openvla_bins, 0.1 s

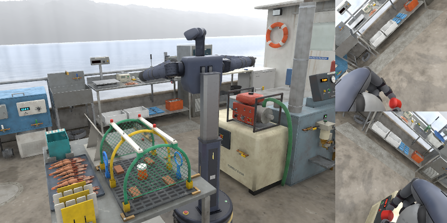R 405 -337 2446, 3 96 29, -42 -25 87, 6, tips 15 31 124, 15 60 126, 7 44 68, -10 41 60, -21 40 55. L 42 -284 2336, 4 96 29, 34 26 -90, 6, tips 16 -31 124, 16 -60 125, 6 -45 64, -10 -42 58, -21 -41 52. Base. Camera 829, -3 -96 -29

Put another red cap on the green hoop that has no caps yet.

128 128 128 128 128 128 0 128 128 128 128 128 128 128 128 128 128 128 128 128 128 128 128 128 128 128 128 128 0 128 128 128 128 128 128 128 128 128 128 128 128 128 128 128 110 128 129
